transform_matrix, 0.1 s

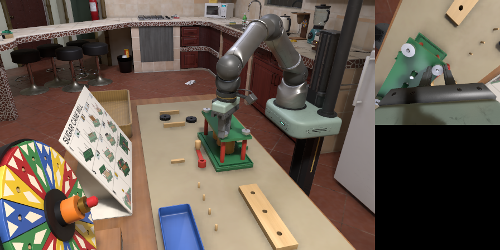R 547 397 154, 0 0 -100, 73 68 0, 27. Base. Camera 854 1173 592, -20 -87 -45, -98 22 1
matrix: -0.679 0.734 0.000 0.547 0.734 0.679 -0.005 0.397 -0.003 -0.003 -1.000 0.154; gripper: 0.027
base: 0.000 0.000 0.000

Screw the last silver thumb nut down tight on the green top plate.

matrix: -0.673 0.740 0.000 0.548 0.740 0.673 -0.005 0.398 -0.003 -0.003 -1.000 0.154; gripper: 0.021
